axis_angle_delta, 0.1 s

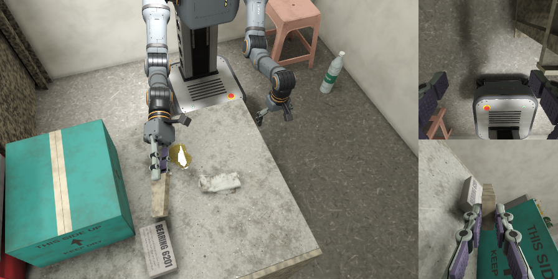R 837 -390 881, 96 -25 -15, -2 -57 82, 17. L 597 96 598, 0 0 -100, 0 -100 0, 106. Camera 1212 -388 1590, -52 18 -84, 32 95 1

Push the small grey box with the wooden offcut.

right position: 3.1 -4.3 -1.0; rotation: 0.90 0.13 -0.41 7.4; gripper: 0.0
left position: 0.0 0.0 0.0; rotation: -1.00 0.00 -0.09 0.1
